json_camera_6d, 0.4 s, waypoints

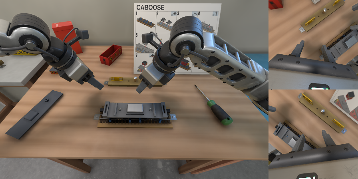R 40 -19 411, -31 41 86, 64 -58 51, 59. L -143 -31 415, 33 40 86, 65 56 -51, 61. Base. Head 0 48. Camera 387, 0 -67 -74
{"right": {"position": [0.040, -0.019, 0.411], "rotation": [-0.705, -0.704, 0.086, 0.638, -0.577, 0.510], "gripper": 0.059}, "left": {"position": [-0.143, -0.031, 0.415], "rotation": [0.686, -0.724, 0.069, 0.647, 0.564, -0.513], "gripper": 0.061}, "base": [0.000, 0.000, 0.000], "head": [-0.002, 0.837]}

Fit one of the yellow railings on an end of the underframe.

{"right": {"position": [0.065, -0.054, 0.447], "rotation": [-0.390, -0.890, 0.235, 0.905, -0.323, 0.277], "gripper": 0.065}, "left": {"position": [-0.113, -0.054, 0.456], "rotation": [0.395, -0.893, 0.218, 0.899, 0.326, -0.293], "gripper": 0.068}, "base": [0.000, 0.000, 0.000], "head": [-0.002, 0.837]}
